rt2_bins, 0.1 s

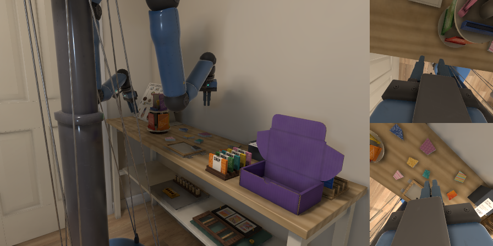R 503 -144 1062, 25 14 -96, 54 -84 2, 8. L 418 318 972, 29 -8 -95, -30 -96 -1, 36. Base. Camera -573 -799 1253, 78 58 -23, 60 -80 2

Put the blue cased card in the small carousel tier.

0 125 107 124 128 127 134 231 128 128 128 128 128 128 158 128 128 128
